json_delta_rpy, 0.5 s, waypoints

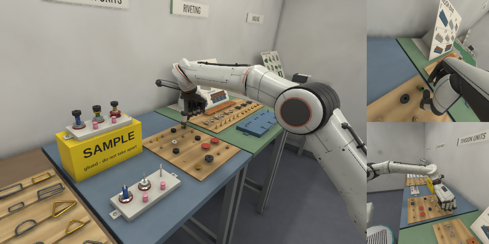R 709 -436 36, 0 0 -100, 14 -99 0, 13, tips 24 42 154, 24 92 157, 9 61 105, -14 57 94, -30 55 84. Camera 369 363 441, 37 -83 -42, -90 -43 5

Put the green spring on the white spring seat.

{"arm": {"position": {"x": 3.2, "y": 1.7, "z": -14.4}, "rotation": {"roll": 0.1, "pitch": 0.0, "yaw": 0.2}, "grip": 0.07, "thumb": {"thumb_x": 0.0, "thumb_y": 3.0, "thumb_z": -1.0}, "index": {"index_x": 0.0, "index_y": -4.0, "index_z": -2.0}, "middle": {"middle_x": 0.0, "middle_y": 0.0, "middle_z": -3.0}, "ring": {"ring_x": 0.0, "ring_y": 0.0, "ring_z": -3.0}, "little": {"little_x": 0.0, "little_y": 1.0, "little_z": -2.0}}}
